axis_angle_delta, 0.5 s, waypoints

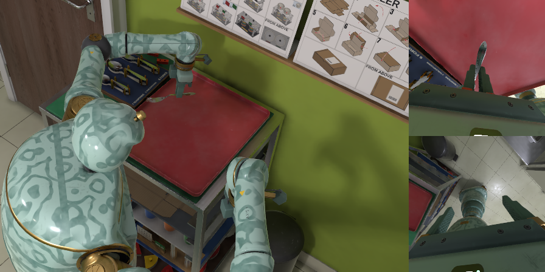R 386 -141 1151, 0 0 -100, 0 -100 0, 110. L 401 518 973, -12 -3 -99, -8 -100 4, 10. Base. Camera 74 -727 2225, 22 62 -75, 96 -26 7

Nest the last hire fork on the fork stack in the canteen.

right position: 0.0 0.0 0.0
left position: -6.3 18.9 -0.1; rotation: 0.05 -0.03 -1.00 35.3; gripper: 0.6
